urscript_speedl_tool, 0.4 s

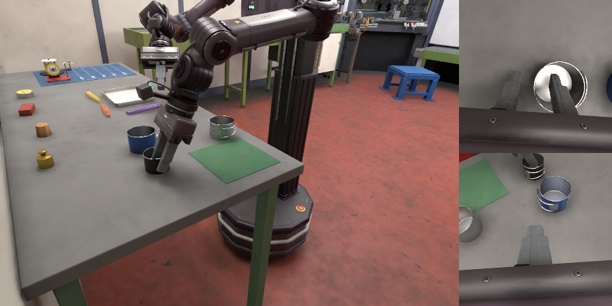R -192 233 817, 10 64 -76, -99 0 -13, 0. L -148 332 549, -37 91 -21, -50 0 87, 36. Camera 364, 1 48 87, 100 -3 0

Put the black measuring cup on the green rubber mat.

speedl(in_tool([0.000, 0.000, 0.000, 0.00, 0.00, 0.00]), a=5) # right
rq_move(255) # right
speedl(in_tool([0.000, 0.000, 0.000, 0.00, 0.00, 0.00]), a=5) # left
rq_move(255) # left
